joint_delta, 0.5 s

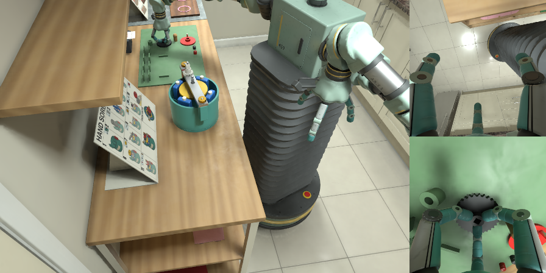R joints 64 79 -82 47 -107 87 -37, 344 -741 888, 0 0 -100, -93 36 0, 18, tips 0 -18 131, 15 8 131, -15 8 131. L joints 101 73 -58 133 -128 162 -93, 276 344 1189, 0 0 -100, 1 -100 0, 142, tips 0 82 147, 71 -41 147, -71 -41 147. Torso joints 417. Base. Camera 823 716 1780, -29 -59 -75, -88 47 -3

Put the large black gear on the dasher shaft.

R524515501529474525509485t500518487i475486477m524486477 L501501500501500500500500t500500500i500500500m500500500 B500500500
